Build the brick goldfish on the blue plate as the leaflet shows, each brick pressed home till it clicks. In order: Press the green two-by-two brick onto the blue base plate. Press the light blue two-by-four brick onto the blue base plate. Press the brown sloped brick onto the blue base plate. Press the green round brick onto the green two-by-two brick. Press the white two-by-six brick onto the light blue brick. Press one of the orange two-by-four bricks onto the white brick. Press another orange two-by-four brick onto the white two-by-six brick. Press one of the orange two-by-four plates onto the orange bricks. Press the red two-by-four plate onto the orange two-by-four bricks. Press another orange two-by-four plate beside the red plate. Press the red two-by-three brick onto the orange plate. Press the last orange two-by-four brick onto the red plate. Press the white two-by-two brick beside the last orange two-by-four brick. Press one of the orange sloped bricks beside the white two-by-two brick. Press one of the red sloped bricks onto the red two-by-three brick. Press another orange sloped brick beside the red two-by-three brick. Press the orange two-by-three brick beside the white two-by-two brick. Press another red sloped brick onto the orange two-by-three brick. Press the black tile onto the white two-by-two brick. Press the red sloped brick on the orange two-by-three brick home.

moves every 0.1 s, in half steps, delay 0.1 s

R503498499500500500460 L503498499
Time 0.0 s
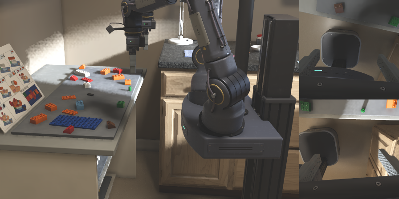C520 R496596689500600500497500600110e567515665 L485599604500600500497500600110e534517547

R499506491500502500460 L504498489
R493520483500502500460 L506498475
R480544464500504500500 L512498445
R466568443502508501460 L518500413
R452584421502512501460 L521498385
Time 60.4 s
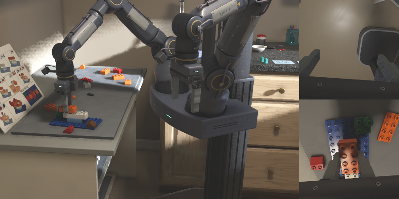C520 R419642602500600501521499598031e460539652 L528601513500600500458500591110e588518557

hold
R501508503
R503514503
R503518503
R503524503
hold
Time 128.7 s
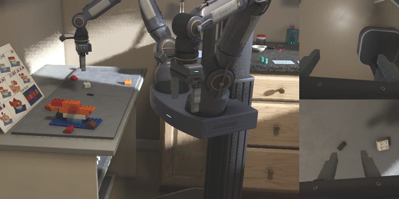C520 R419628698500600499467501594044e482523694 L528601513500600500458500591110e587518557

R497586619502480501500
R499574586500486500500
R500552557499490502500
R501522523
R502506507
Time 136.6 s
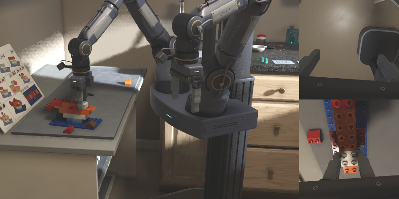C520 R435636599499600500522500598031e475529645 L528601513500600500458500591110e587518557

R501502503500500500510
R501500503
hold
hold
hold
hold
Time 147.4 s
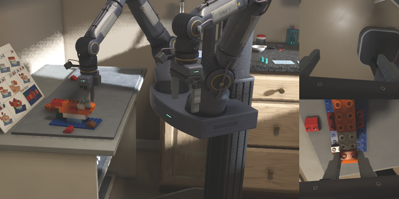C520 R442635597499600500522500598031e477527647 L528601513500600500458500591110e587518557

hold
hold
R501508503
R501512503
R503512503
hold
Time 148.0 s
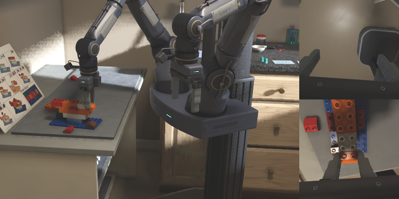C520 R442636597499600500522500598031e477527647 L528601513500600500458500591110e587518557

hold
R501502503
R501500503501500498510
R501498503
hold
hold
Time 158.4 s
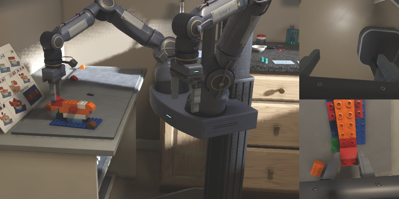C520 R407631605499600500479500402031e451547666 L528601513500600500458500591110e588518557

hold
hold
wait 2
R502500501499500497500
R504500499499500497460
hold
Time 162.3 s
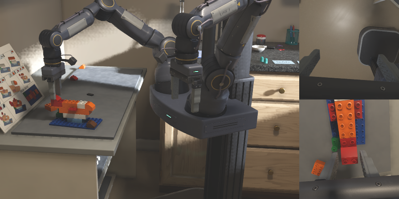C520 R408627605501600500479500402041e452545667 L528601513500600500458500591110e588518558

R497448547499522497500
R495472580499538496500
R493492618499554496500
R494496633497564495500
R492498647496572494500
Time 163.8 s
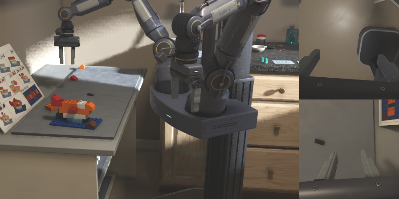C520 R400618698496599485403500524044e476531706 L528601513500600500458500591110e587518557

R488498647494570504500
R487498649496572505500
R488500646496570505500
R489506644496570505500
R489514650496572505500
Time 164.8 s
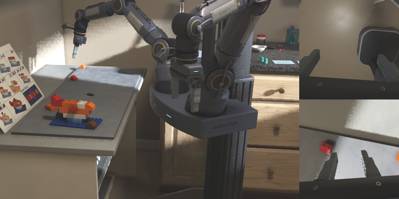C520 R393633773474596497493501600044e466560727 L528601513500600500458500591110e587518557

R498552558503528505500
R498524525
R500508506502504501500
hold
hold
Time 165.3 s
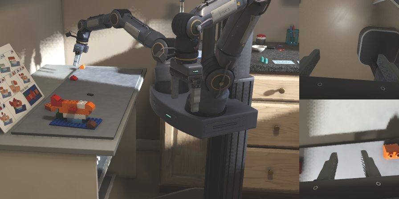C520 R392643784471596503511500599044e464568730 L528601513500600500458500591110e587518557

hold
R503496499
R503496497
R501494496
hold
R503496499
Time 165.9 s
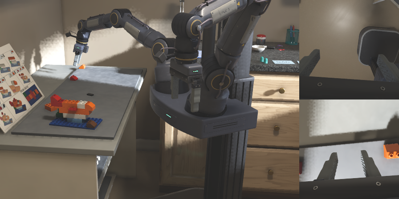C520 R392643784471596503510500599044e464568730 L528601513500600500458500591110e587518557

hold
hold
B499498500
B493488500
B484474499
B476462499
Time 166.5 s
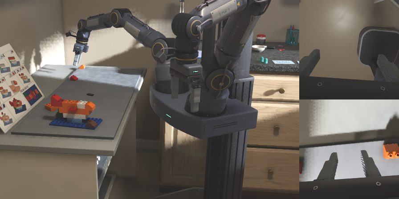C520 R393642786471596504510499599044e465567735 L528601516500600500458500591110e588518563

B473458498
B476462498
B482470499
B491485500
hold
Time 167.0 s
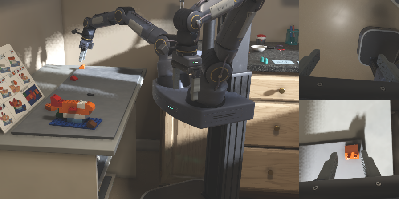C520 R396643810471596503511500599044e468567755 L530600539500600500459501591110e590518582

hold
hold
hold
hold
hold
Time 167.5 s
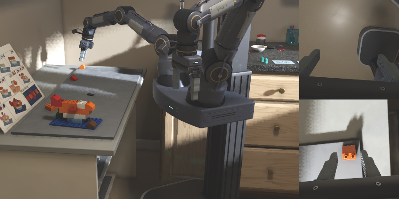C520 R396643810472596503511500599044e468568755 L530601538500600500459500591110e590518582

hold
R501508498
R499520496499498502500
R499534496
R501538498500498500500
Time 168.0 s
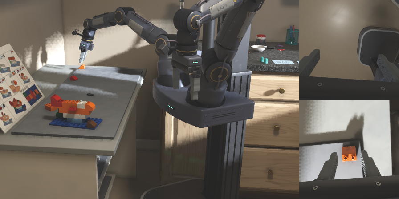C520 R396647809471596503510500599044e468569755 L530601538500600500459500591110e590518582

R501534498
R501522498500498500460
R503512499500500500460
R502506501500500500460
hold
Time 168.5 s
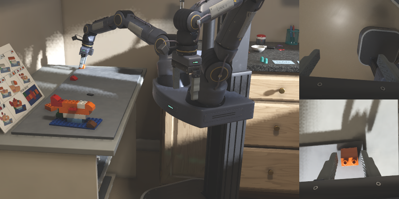C520 R396653809471596502509500600038e467573756 L530601538500600500459500591110e590518582

R503498499499500502462
hold
hold
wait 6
R502498501
hold
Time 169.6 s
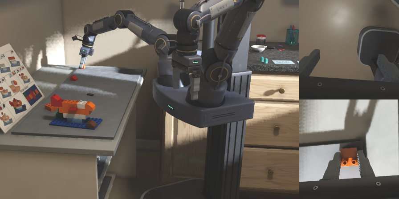C520 R396653809471596502509501600031e467573756 L530601538500600500459500591110e590518582

hold
R503498499
R503496497
R506484483
R505464464
R508432431502502501500
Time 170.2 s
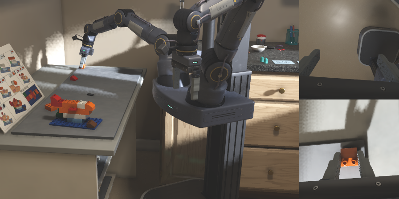C520 R396650806471596502509501600031e468567755 L530601538500600500459500591110e590518582

R513410401
R517398377501502498500
R518400363
R518420361499502497500
R518442363
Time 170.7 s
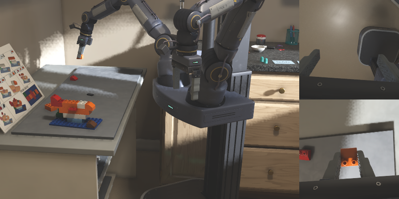C520 R399627775471596504511499599031e477536737 L530601538500600500459500591110e590518582

R518470361498502499500
R517488358
R518498361500502500500
R518498361500502500500
R518498363500504500500
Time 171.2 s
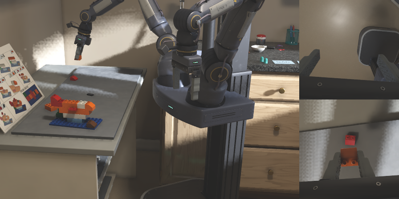C520 R404624740471595504513499599031e485524724 L530601538500600500459500591110e590518582

R516498360
R516498362
R518500363498502499500
R518500363
R518498363498504499500
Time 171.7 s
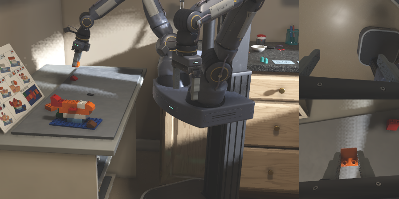C520 R408624703471596505515500599031e486521713 L530601538500600500459500591110e590518582

R518498363
R518500363500502500500
R518500363500502500500
R518498363
R516498362500502500500
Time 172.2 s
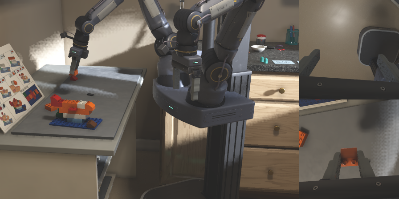C520 R412623668471596506518499598031e483521698 L530601538500600500459500591110e590518582

R516500360500502500500
R516500360498502499500
R518498363498502499500
R517498365
R517498365500502500500e487536416
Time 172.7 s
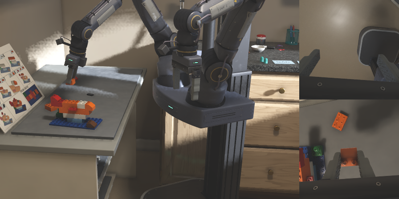C520 R416623632472596506520499598031e479526676 L530601538500600500459500591110e590518582

R516498366
R514500380499502502500
R512502405
R508506437
R504514468498502499500
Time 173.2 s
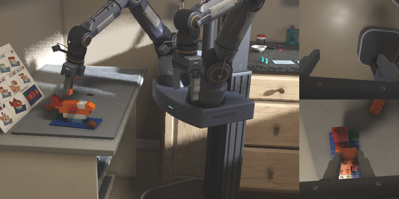C520 R419624604472596507521499598031e478536658 L530601538500600500459500591110e590518582

R502522488
R500518500
hold
hold
hold
hold
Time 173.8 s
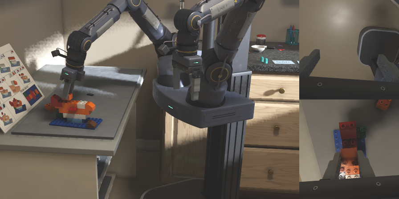C520 R419628602472596507522500598031e478538655 L530601538500600500459500591110e590518582

R501498504
R500500506
R500500506
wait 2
R501502504499498502500
R499506504
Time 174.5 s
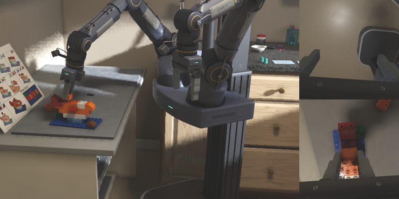C520 R419628602472596507522500598031e478538656 L530601538500600500459500591110e590518582

R499510504
R499508502
R501506503
hold
hold
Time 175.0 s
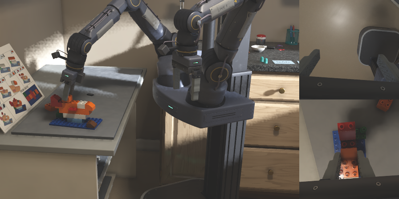C520 R419630603471595506521500598031e477538655 L530601538500600500459500591110e590518582

R503506503
R503510503
R503516503
R503518503
R503516503
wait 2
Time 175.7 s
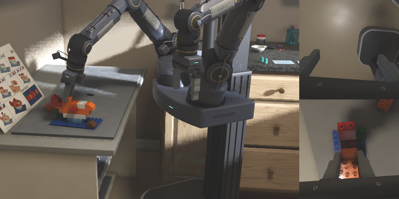C520 R419630603470595506521501598031e477538655 L530601538500600500459500591110e590518582

R505518504
R505520504
hold
hold
R505524504
R505526504
hold
hold
R505528504
R505530504
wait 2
R505534504
R507536504
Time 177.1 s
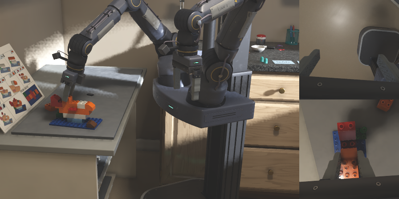C520 R419631603470595506521501598031e477539655 L530601538500600500459500591110e590518582

hold
hold
R505516504
R503502503502498494510
R501498503
hold
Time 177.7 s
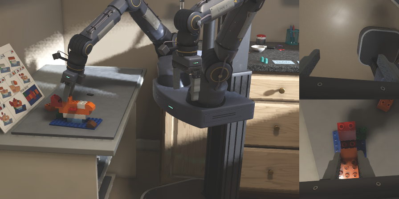C520 R419631602470595506521500598031e477539655 L530601538500600500459500591110e590518582

hold
hold
hold
R501482503
R501466504
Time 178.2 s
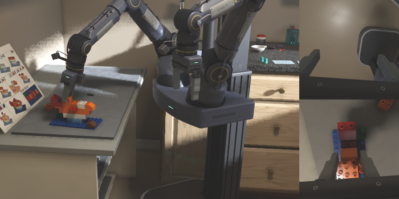C520 R419630603472596506520499598041e477538655 L530601538500600500459500591110e590518582

R494450511498504499503
R486450523497510495500
R467470548497520491500
R447496571495530484500
R427530596492540479500
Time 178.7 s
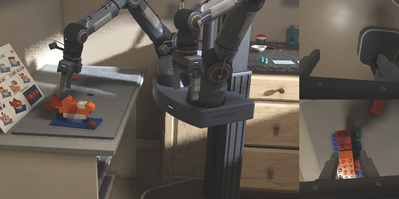C520 R414621609476597507530500595041e474537662 L530601538500600500459500591110e590518582

R419560606488546477500
R421584607488546479500
R430592593487542481500
R449576567490530486500
R469552543492518493500
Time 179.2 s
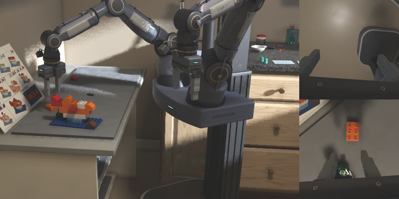C520 R394639633498600503563500577044e456551671 L530601538500600500459500591110e590518582

R487522519496508499500
hold
hold
hold
hold
R502508501
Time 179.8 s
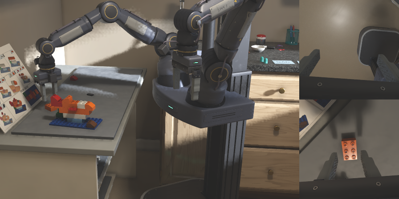C520 R392644637500600500568500574044e454553673 L530601538500600500459500591110e590518582

R504520499498500499500
R506534500
R504540501
R502534501
R501524503500498500460
